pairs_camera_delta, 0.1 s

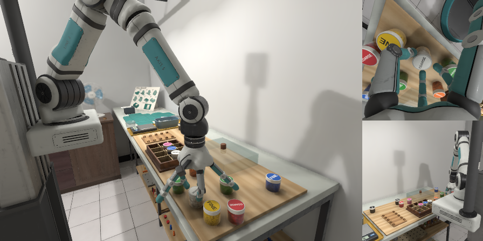R 45 212 533, 4 97 25, -19 -24 95, 52, tips 0 -33 146, 113 -37 129, 20 28 147, -20 27 147, -112 -37 130. Base. Camera 1264, -4 -97 -25

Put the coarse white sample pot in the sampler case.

position x=+1 y=+5 z=+1 rotation rx=+0.0 ry=+0.0 rz=-0.1 grip=-10 thumb thumb_x=+0 thumb_y=+5 thumb_z=+0 index index_x=+0 index_y=+0 index_z=+0 middle middle_x=-3 middle_y=-4 middle_z=+0 ring ring_x=+4 ring_y=-5 ring_z=+0 little little_x=+1 little_y=+0 little_z=+1
